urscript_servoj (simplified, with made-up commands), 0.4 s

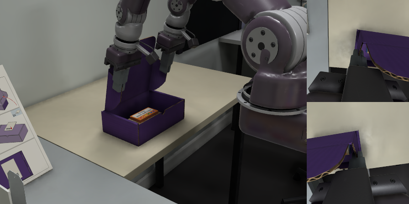R joints -11 31 28 83 -8 22 16, 541 -107 169, 26 0 -96, 4 -100 1, 2. L joints -11 49 -8 105 -10 18 18, 542 108 171, 27 0 -96, -4 -100 -2, 2. Torso joints 750. Base. Camera -154 782 543, 59 -70 -40, -77 -64 -1
right: servoj([-0.1933, 0.5450, 0.4901, 1.4547, -0.1363, 0.3918, 0.2733])
right: rq_move(249)
left: servoj([-0.1928, 0.8553, -0.1381, 1.8405, -0.1800, 0.3211, 0.3120])
left: rq_move(249)
set_torso([0.750])
set_base([0.000, 0.000, 0.0000])

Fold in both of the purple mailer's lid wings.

right: servoj([-0.2188, 0.4261, 0.6644, 1.5007, -0.4343, 0.1928, 0.6820])
right: rq_move(255)
left: servoj([-0.2224, 0.7262, 0.0789, 1.8784, -0.9063, 0.1212, 1.1516])
left: rq_move(254)
set_base([0.000, 0.000, -0.0001])
